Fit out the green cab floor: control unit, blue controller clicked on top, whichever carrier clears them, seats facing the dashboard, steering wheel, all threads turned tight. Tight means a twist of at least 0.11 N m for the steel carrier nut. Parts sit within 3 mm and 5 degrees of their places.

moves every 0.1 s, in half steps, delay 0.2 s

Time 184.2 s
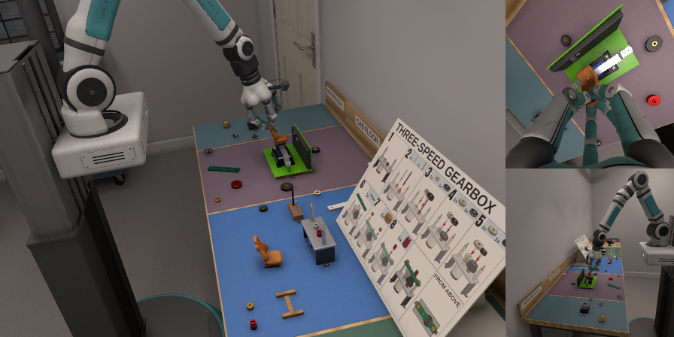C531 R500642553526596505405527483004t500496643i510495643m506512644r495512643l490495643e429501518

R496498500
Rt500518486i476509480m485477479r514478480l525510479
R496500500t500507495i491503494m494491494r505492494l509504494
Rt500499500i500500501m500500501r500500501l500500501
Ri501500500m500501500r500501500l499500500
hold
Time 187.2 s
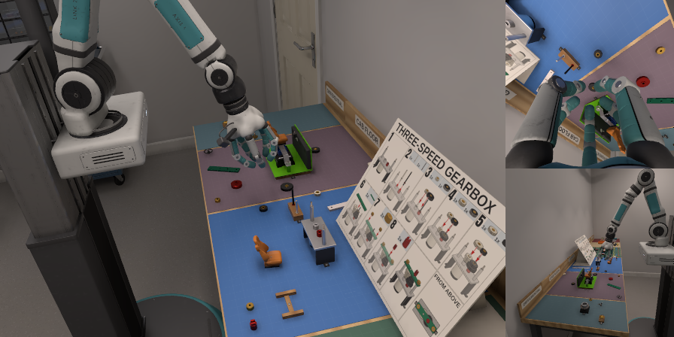C531 R491640490527596498508499600034t500475647i524492647m515521646r485520646l476492647e418494495

R490508409514580497500
R490508407513580495500
R488510404513580495500
R489510399512578498500
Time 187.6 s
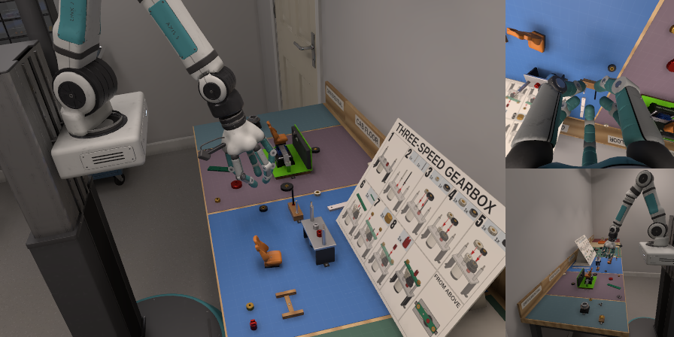C531 R489642468527596493568487572034t500475647i524492647m515521646r485520646l476492647e420495489

R489512395517576504500
R491512394520574514500
R493512406522562517500
R493512421518546519500
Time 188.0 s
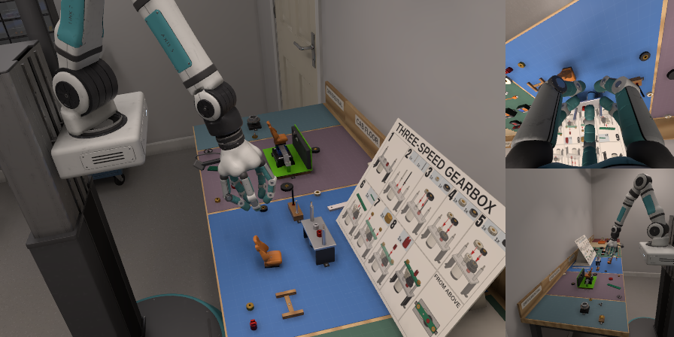C531 R487644448519598493595484528034t500475647i524492647m515521646r485520646l476492647e425498480

R493512445514532514500
R496510463508520510500
R498504484501510504500
R499500496
